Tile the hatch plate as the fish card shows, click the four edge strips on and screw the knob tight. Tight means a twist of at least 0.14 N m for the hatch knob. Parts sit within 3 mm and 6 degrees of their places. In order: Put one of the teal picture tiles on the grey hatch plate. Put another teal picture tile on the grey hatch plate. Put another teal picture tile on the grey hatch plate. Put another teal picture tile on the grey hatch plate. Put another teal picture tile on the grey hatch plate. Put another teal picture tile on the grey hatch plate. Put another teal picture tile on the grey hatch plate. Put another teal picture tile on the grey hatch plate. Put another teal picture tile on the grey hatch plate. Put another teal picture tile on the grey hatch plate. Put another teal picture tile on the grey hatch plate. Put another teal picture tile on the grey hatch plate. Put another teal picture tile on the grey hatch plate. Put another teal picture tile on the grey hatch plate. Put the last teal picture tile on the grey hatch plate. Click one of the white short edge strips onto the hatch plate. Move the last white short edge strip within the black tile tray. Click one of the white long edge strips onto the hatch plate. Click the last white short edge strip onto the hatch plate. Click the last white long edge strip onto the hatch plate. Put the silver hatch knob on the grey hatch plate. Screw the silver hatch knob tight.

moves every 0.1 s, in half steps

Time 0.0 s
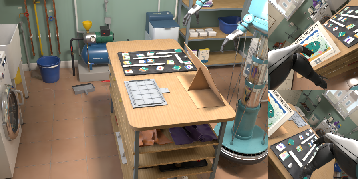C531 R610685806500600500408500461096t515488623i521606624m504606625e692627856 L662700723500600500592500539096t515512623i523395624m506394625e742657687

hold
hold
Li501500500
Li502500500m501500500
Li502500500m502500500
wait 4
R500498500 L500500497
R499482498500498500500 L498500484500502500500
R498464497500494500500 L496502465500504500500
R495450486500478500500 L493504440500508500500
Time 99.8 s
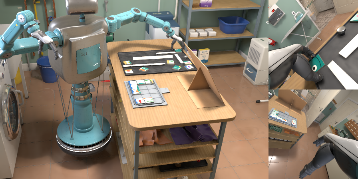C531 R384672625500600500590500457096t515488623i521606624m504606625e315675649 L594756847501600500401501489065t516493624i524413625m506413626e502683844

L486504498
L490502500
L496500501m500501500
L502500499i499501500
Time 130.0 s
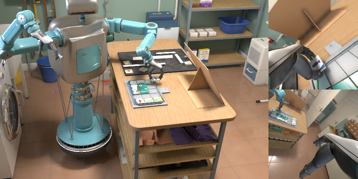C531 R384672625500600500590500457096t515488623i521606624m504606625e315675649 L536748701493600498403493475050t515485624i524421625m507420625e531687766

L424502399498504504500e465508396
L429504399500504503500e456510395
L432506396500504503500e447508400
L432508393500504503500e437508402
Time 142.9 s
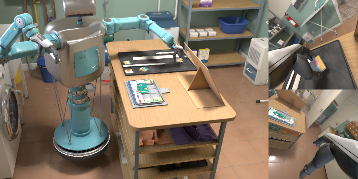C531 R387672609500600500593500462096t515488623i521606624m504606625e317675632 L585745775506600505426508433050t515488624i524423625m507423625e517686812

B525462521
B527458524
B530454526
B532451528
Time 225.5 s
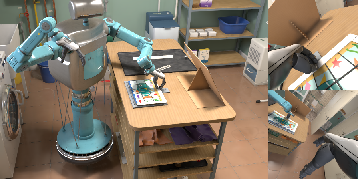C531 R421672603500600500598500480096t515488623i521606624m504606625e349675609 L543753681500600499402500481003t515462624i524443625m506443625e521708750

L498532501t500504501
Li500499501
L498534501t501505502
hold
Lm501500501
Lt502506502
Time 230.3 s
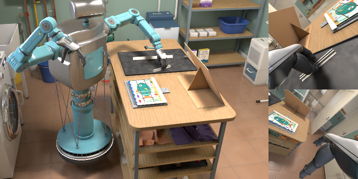C531 R422672603500600500598500480096t515488623i521606624m504606625e349675609 L555756762505600493441509580007t515464624i524442625m506442625e497682836

L493498508477500482500
L493496508472500479500
L493498510468500477500
L493500510468500477500
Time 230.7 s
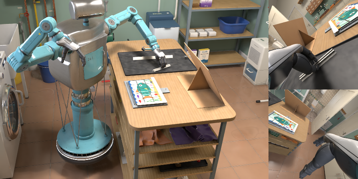C531 R421672603500600500598500480096t515488623i521606624m504606625e349675609 L554756763519595474443532576007t515464624i524442625m507442624e493679839

L493502510468500477500
L493502510468500477500
L494504509470500477500
L495504506474500479500
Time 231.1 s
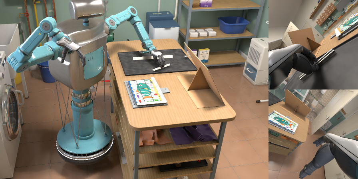C531 R422672603500600500598500480096t515488623i521606624m504606625e349675609 L553756764532584456450554567007t515464624i524442625m507442624e492680839

L496506505481500484500
L497506502486500491500
L498504501491500494500
hold
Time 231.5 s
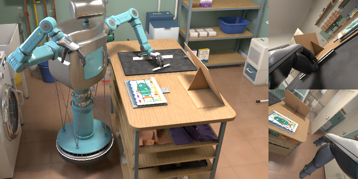C531 R421672603500600500598500480096t515488623i521606624m504606625e349675609 L553756765541573445456568559007t515464624i524442625m507442624e494682838

hold
hold
L500504500t500496499i500502500m500502500
L498504501t500501500i500501500m500501500
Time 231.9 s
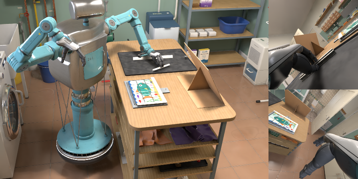C531 R421672603500600500598500480096t515488623i521606624m504606625e349675609 L553756765541573445456569558007t515464624i524441626m507441625e494683838

L498502504i500499500m500499500
L496500505t500502500i500499499m500499499
L493500508t500502500
L493500508
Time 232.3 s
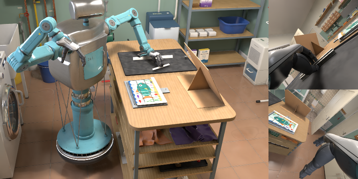C531 R422672603500600500598500480096t515488623i521606624m504606625e349675609 L552756766541573445456568559010t515464623i524440625m507439625e494682839

L494500509
L494500509501500502500t500502500
L494500509505500504500t500502501
L493498508510500507500t500503501
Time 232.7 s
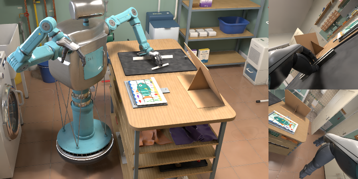C531 R422672603500600500598500480096t515488623i521606624m504606625e349675609 L550756768539575447455566560010t516465623i524440625m507440624e493680839

L495496506516500511500
L496496505520500513500
L498496504522500516500
L498496504523500518500
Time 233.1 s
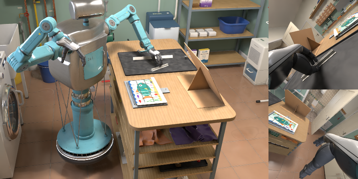C531 R422672603500600500598500480096t515488623i521606624m504606625e349675609 L549756769531586459449552569012t515467624i524440625m507440624e490676841

L497496502520500517500
L497498502520500517500i500499500
L497498502522500516500i500499501m500499501
L498496504522500516500
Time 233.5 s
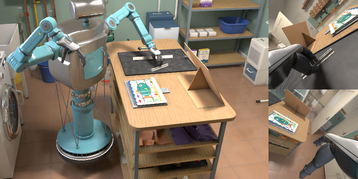C531 R422672603500600500598500480096t515488623i521606624m504606625e349675609 L548756770522593471444536575013t515467624i524439625m507439625e488672841

L496498505522500516500
L498500504519500516500
L500502500505500504500
L500506497491500494500
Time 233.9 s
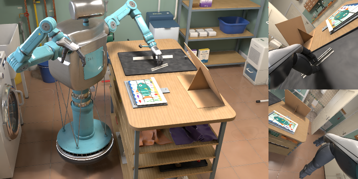C531 R422672603500600500598500480096t515488623i521606624m504606625e349675609 L548755771515597481442524578014t515467624i524439626m507438625e491666838

L500504500493500498500m499501500
L500500503506500505500
L498498504516500511500
L496494505517500512500
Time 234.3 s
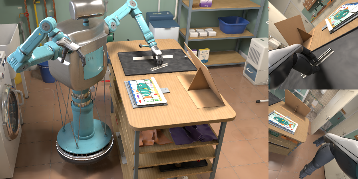C531 R422672603500600500598500480096t515488623i521606624m504606625e349675609 L547755772511598486441518579014t515468624i524439626m506438625e492664837

L496484505518500514500
L498474501519500516500
L498482494
L498494494504502505500
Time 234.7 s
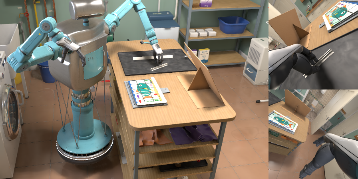C531 R422672603500600500598500480096t515488623i521606624m504606625e349675609 L547751772503600496440505580014t515468624i524439626m506439625e499649825

hold
L501500502500500500500
hold
L500500500
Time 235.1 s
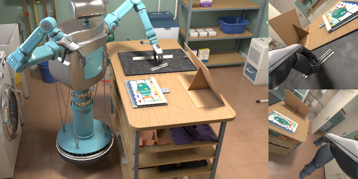C531 R422672603500600500598500480096t515488623i521606624m504606625e349675609 L547751772503600496440505580014t515468624i524439626m506439625e499648824

L498500494t500506500i500495500m501495500
L494502482500498500500t500507500i500493500m501493500
L490504470500496500500
L487504462500496500500m500497500
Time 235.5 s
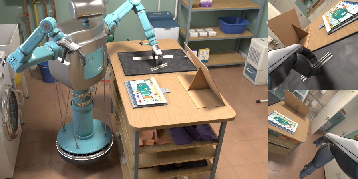C531 R422672603500600500598500480096t515488623i521606624m504606625e349675609 L545752768503600496439505579027t515474624i524432626m507432625e498652827

L488502464
L491502472500498500500
L494502482
hold
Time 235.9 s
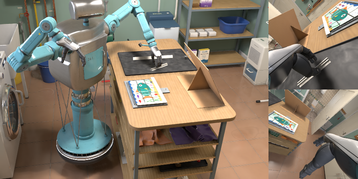C531 R422672603500600500598500480096t515488623i521606624m504606625e349675609 L544752763503600496438505578027t515474624i524432626m507432625e498660832

hold
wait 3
L500500503
hold
hold
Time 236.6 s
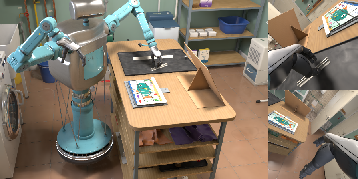C531 R422672603500600500598500480096t515488623i521606624m504606625e349675609 L543752763503600496438505578027t515474624i524432626m507432625e498660832

hold
L499510498t500494500i500506500m500506500
L499520498502500499500t500490500m500511500
L499522498t500495500i500507500m500505500
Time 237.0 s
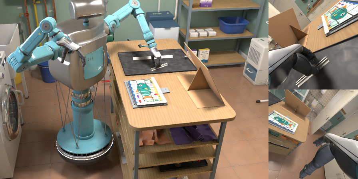C531 R422672603500600500598500480096t515488623i521606624m504606625e349675609 L543755763503600497438505578015t515468624i524437626m507439626e498663833

L500518500t500496500i500506500m500505500
L500512500t500499499i499502499m500501499
L500506500t500495499i499503499m500504499
Lt500499500i500501500m499500500
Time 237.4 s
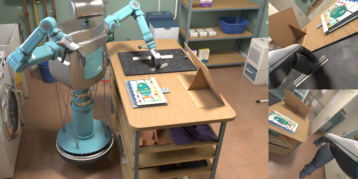C531 R422672603500600500598500480096t515488623i521606624m504606625e349675609 L543757763503600497438505578009t515465624i524441625m506441625e498666833

Lt500498500i500503500m500502500
Lt500494498i499504499m500503499
L500496500t501491497i499505498m500505498
L500488500
L499482498500498500500t501491497i499505498m499505498
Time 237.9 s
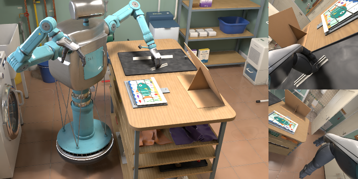C531 R422672603500600500598500480096t515488623i521606624m504606625e349675609 L543756763503600497438505578007t515464624i523442625m507442625e498665833

L504478495498492501500
L511478492498484501500
L518482484498474501500
L523488478497466500500
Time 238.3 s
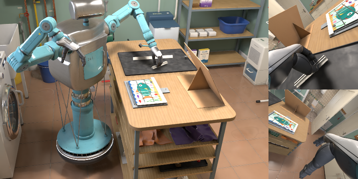C531 R422672603500600500598500480096t515488623i521606624m504606625e349675609 L545751761503600496430505571007t515465624i523443625m506443625e497666834

L525492474496462501500
L525494474496460501500
L526496475497460500500
L528498474497460500500
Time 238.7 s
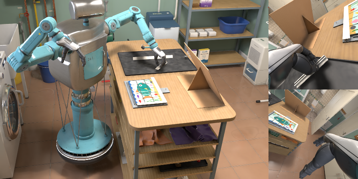C531 R422672603500600500598500480096t515488623i521606624m504606625e349675609 L550750756504600495413506548007t515464624i523443625m506443625e500680834

L527500472497460500500
L525500474498460501500
L526500475498458501500
L526502475497458500500
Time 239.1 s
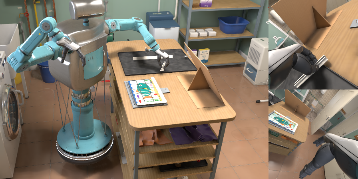C531 R422672603500600500598500480096t515488623i521606624m504606625e349675609 L556750750504600494402506520007t515464624i523443625m506443625e505699828

L525504474497460500500
L525504474498462501500
L525508476498464501500
L520510480497468500500
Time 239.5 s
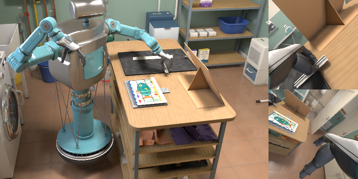C531 R422672603500600500598500480096t515488623i521606624m504606625e349675609 L562751745505600493400505492007t515464624i523443625m506443625e510713816

L514514485497478500500
L508514491500486500500
L505512496
L502510499
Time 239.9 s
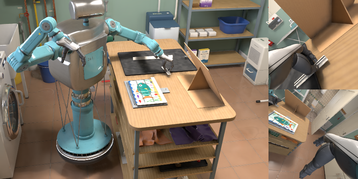C531 R422672603500600500598500480096t515488623i521606624m504606625e349675609 L564753743506600493402505480007t515464624i523443625m506443625e511718810

hold
L498504501
hold
Lt500492498
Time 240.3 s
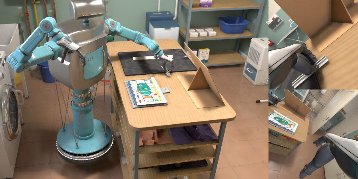C531 R421672603500600500598500480096t515488623i521606624m504606625e349675609 L564754743506600493402505481007t515464624i523443625m506443625e511718810

hold
L500500500t500496499i500503499m500502499
L500500500497496500500t500499500i500499500m500500501
L500498500t500501500m500499500
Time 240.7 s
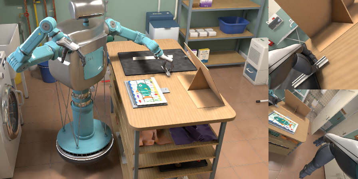C531 R422672603500600500598500480096t515488623i521606624m504606625e349675609 L564754743507599492402505480008t515465624i523442625m506442625e511718810

Lt500501500i500498500m500498500
L500500500498500501500t500502500i500498500m500498500
L500504497498500504500t500503500i500497500m500497500
L499508498t500509500i500491500m500491500
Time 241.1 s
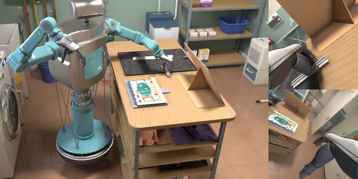C531 R421672603500600500598500480096t515488623i521606624m504606625e349675609 L564755743505599491402503479013t515468624i523439625m506440625e511718810

L498514497500500503500t500514500i500486500m500484500
L496518498500500503500t500513500i500486500m500485500
L495518496t500509500
L496512498
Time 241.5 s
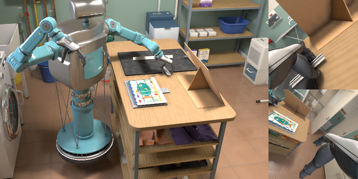C531 R422672603500600500598500480096t515488623i521606624m504606625e349675609 L563758742504600491402502479043t515482624i523424625m506423625e510720809

hold
hold
hold
L498498504505496486500
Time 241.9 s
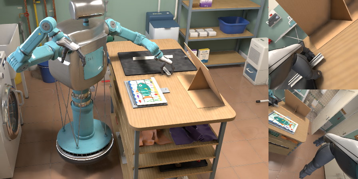C531 R422672603500600500598500480096t515488623i521606624m504606625e349675609 L563758742505599491402502478046t515483624i523423625m506423625e510720809

L496494508508490471500
L494490505508492464500
L497490502508494461500
L498494501511496462500
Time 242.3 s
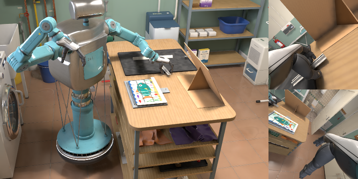C531 R422672603500600500598500480096t515488623i521606624m504606625e349675609 L563756743530595498408529474046t515484624i523423625m506422625e508722810

L500494500511496462500e496514491
L500494500508496461500
L500494500508496464500
L503498500506498475500
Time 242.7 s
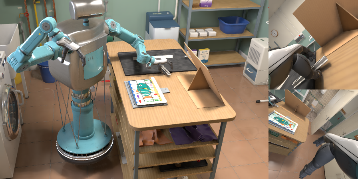C531 R422672603500600500598500480096t515488623i521606624m504606625e349675609 L564755744552585505418551474046t515484624i523423625m506422625e507726808

L506498501505500486500
L507494502
L507490502
L507486502
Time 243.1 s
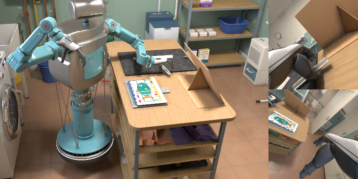C531 R422672603500600500598500480096t515488623i521606624m504606625e349675609 L565753744557582506421557475046t515484624i523423625m506422625e507726808

L505484504
L508484504
L511486504500500503500
L514488505497500510500
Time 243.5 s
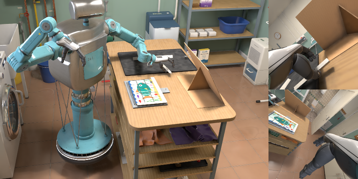C531 R422672603500600500598500480096t515488623i521606624m504606625e349675609 L567750745556583506420555475046t515484624i523423625m506422625e508724808

L518490504493502518500
L522494506493502528500
L523496508492502533500
L522498506490504537500e515470506
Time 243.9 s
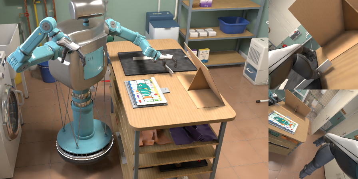C531 R422672603500600500598500480096t515488623i521606624m504606625e349675609 L571749746538593501411537474046t515484624i523423625m506422625e510720810

L518498504491504534500
L511498504494502522500
L504500502
hold
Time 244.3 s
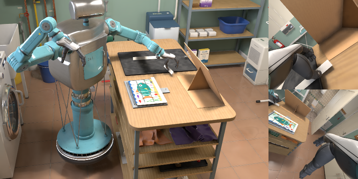C531 R422672603500600500598500480096t515488623i521606624m504606625e349675609 L572749746525597497406523474046t515484624i523423625m506422625e511717810

hold
L504500512497498510500
L506502525496498521500
L509504536494498525500
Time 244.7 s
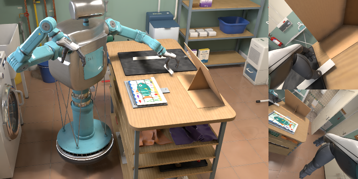C531 R422672603500600500598500480096t515488623i521606624m504606625e349675609 L573750750516599495405514473046t515484624i523423625m506422625e511715812

L506506535494500525500
L509506528494502519500
L510506517496502511500
L513506508
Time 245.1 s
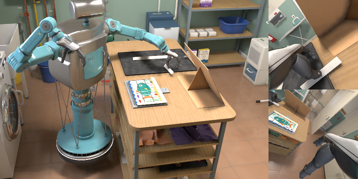C531 R422672603500600500598500480096t515488623i521606624m504606625e349675609 L574751755505600491404502474046t515484624i523423625m506422625e511712815

L512504503500500503500
L511502502
L512502503
L512502503
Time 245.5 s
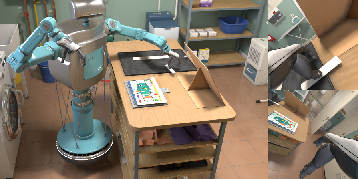C531 R422672603500600500598500480096t515488623i521606624m504606625e349675609 L577752755503600491404501474046t515484624i523423625m506422625e511712815

L510500503
L505494504
L500488503
L488490501
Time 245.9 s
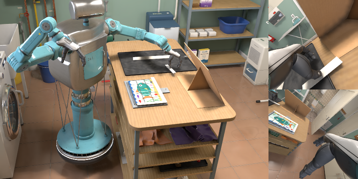C531 R422672603500600500598500480096t515488623i521606624m504606625e349675609 L577750756504600491404501474046t515484624i523423625m506422625e511712814

L479498498
L476504498
L476504498500500503500
L474502499
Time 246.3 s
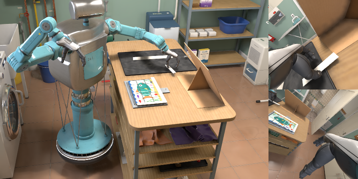C531 R422672603500600500598500480096t515488623i521606624m504606625e349675609 L572751755503600491404500474046t515484624i523423625m506422625e510711816

L477502500500500503500
L484502499
hold
hold
hold
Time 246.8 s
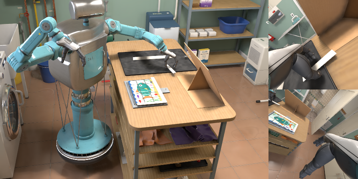C531 R422672603500600500598500480096t515488623i521606624m504606625e349675609 L570751755502600491404500474046t515484624i523423625m506422625e510711818

L502510499502498499500t500494500i500505500m501505500
L502518499t500488500i500510500m501511500
L502522499t500488500i500511500m500511500
L502516499t500489500i500511500m500512500
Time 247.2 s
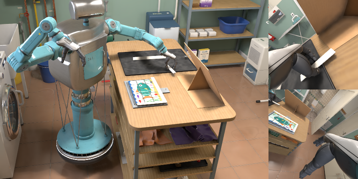C531 R422672603500600500598500480096t515488623i521606624m504606625e349675609 L570754755503600492404500473024t515472624i523433625m507433625e509712817

L500510500t500498500i500501500m500501500
Lt501495498i500501499m500502499
Lt501491497i500503499m499503498
Lt501492498
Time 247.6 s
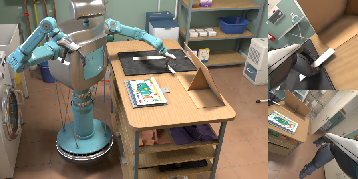C531 R422672603500600500598500480096t515488623i521606624m504606625e349675609 L570755755503600492404500473020t515470624i524435625m506435625e509713817

Li499505499m500505498
Lt501492498m500505499
hold
L500498500
